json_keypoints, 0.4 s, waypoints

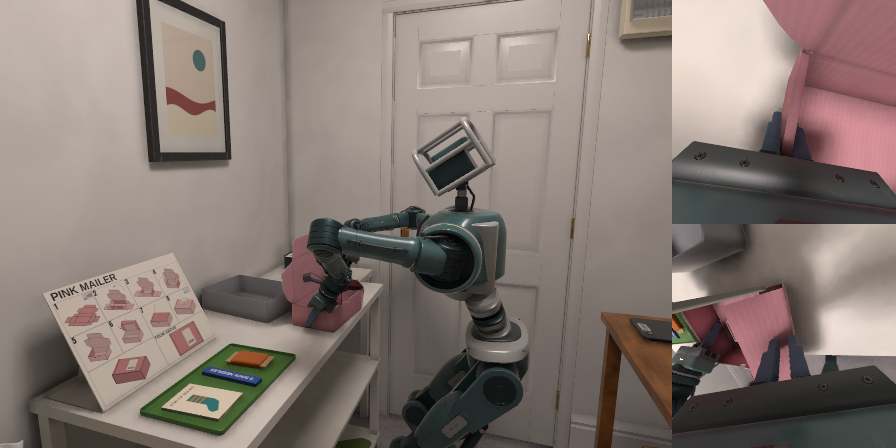R 459 -166 98, 3 44 -90, -7 -90 -44, 14. L 486 95 24, 52 -4 -85, -8 -100 -1, 9. Base. Camera -57 1318 574, 34 -93 -17, -94 -34 -1
{"right": {"points": [454.5, -218.2, 206.2, 459.9, -150.7, 105.6, 457.4, -181.1, 90.8]}, "left": {"points": [423.9, 99.3, 126.2, 485.1, 80.1, 23.7, 487.6, 109.4, 23.9]}, "base": [0.0, 0.0, 0.000]}

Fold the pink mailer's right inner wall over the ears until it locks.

{"right": {"points": [455.5, -230.0, 190.4, 462.3, -134.3, 109.4, 457.4, -196.2, 69.5]}, "left": {"points": [424.5, 99.1, 113.3, 487.4, 80.6, 11.8, 489.7, 109.0, 12.0]}}
